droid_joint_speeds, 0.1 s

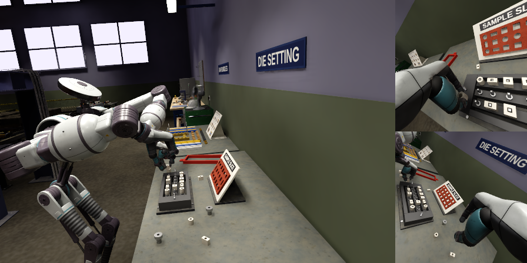R joints 122 69 -77 75 123 -73 -49, 775 -506 1183, 12 16 -98, 57 79 20, 16, tips 21 33 153, 23 84 155, 9 54 93. L joints 139 17 -116 119 80 -98 150, 610 8 984, 2 4 -100, -61 -79 -4, 7, tips 21 -38 153, 24 -75 154, 9 -55 79. Torso joints 431. Base. Camera 1060 -1370 1497, -17 96 -22, 98 16 -8

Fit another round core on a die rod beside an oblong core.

[0.00, 0.00, 0.00, 0.01, -0.01, 0.01, 0.01, 0.87, 0.000, 0.000, 0.000, 0.000, 0.000, 0.000, 0.000, 0.000, 0.000, -0.09, -0.12, -0.02, -0.13, -0.09, 0.08, -0.07, 1.00, 0.000, 0.000, 0.000, 0.000, 0.000, 0.000, 0.000, 0.000, 0.000, 0.003, 0.000, 0.000, 0.00]
